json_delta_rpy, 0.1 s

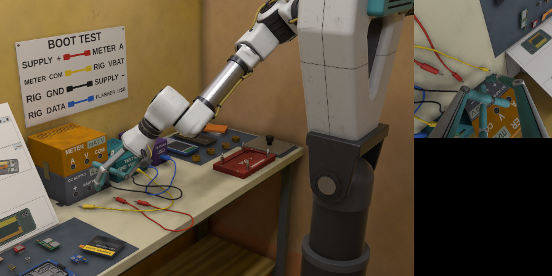R 643 3 59, 53 32 -79, 67 42 62, 41, tips 0 53 154, 12 7 199, -11 7 199. Base. Camera -296 766 646, 57 -74 -36, -79 -62 1

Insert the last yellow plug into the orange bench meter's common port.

{"arm": {"position": {"x": -0.5, "y": 1.5, "z": -0.2}, "rotation": {"roll": -0.1, "pitch": 0.3, "yaw": 0.6}}}
